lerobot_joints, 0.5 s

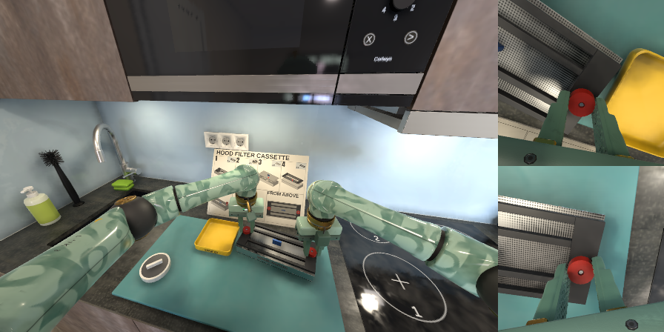R joints 81 19 -81 81 113 -114 -96, 517 -84 77, 0 -1 -100, 24 -97 1, 26. L joints 79 22 -76 73 111 -114 97, 555 133 76, 0 0 -100, -19 98 0, 26. Torso joints 381. Base. Camera 141 22 538, 87 22 -45, 24 -97 0
{"right_j1.pos": 81.0, "right_j2.pos": 19.2, "right_j3.pos": -80.8, "right_j4.pos": 80.8, "right_j5.pos": 112.9, "right_j6.pos": -113.5, "right_j7.pos": -96.5, "right_grip.pos": 24, "left_j1.pos": 79.3, "left_j2.pos": 21.9, "left_j3.pos": -75.8, "left_j4.pos": 72.8, "left_j5.pos": 111.3, "left_j6.pos": -114.0, "left_j7.pos": 97.0, "left_grip.pos": 24, "t1.pos": 380.7, "forward.pos": 0.0, "left.pos": 0.0, "turn_left.pos": 0.0}

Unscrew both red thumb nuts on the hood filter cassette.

{"right_j1.pos": 77.1, "right_j2.pos": 18.0, "right_j3.pos": -74.7, "right_j4.pos": 80.5, "right_j5.pos": 111.5, "right_j6.pos": -119.6, "right_j7.pos": -141.0, "right_grip.pos": 13, "left_j1.pos": 83.0, "left_j2.pos": 22.7, "left_j3.pos": -82.2, "left_j4.pos": 73.4, "left_j5.pos": 113.5, "left_j6.pos": -108.4, "left_j7.pos": 142.2, "left_grip.pos": 13, "t1.pos": 380.7, "forward.pos": 0.2, "left.pos": -0.2, "turn_left.pos": 0.0}
